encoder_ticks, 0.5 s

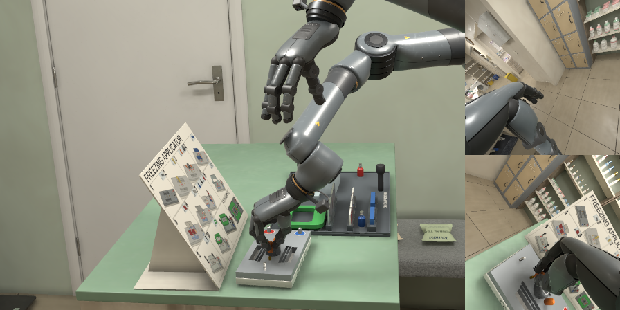R joints 92 19 -102 62 -121 62 -106, 649 16 78, 5 -27 -96, 100 -2 5, 2, tips 17 36 123, 24 53 124, 6 57 125, -14 43 56. L joints 101 82 -72 83 -106 97 -117, 602 337 462, 0 0 -100, -71 -70 0, 96, tips 17 13 122, 29 -106 123, 6 -107 125, -18 -107 121. Torso joints 759. Camera 682 1517 748, 2 -96 -29, -100 0 -7
3090,2268,884,2752,675,2758,845,2,17,36,123,24,53,124,6,57,125,-14,43,56,3200,2979,1227,2993,842,3149,716,96,17,13,122,29,-106,123,6,-107,125,-18,-107,121,759

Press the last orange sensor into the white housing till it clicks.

3087,2267,882,2752,671,2754,850,0,18,49,119,24,48,122,6,47,121,-13,42,56,3199,2979,1227,2993,842,3149,716,96,17,13,122,29,-106,123,6,-107,125,-18,-107,121,759
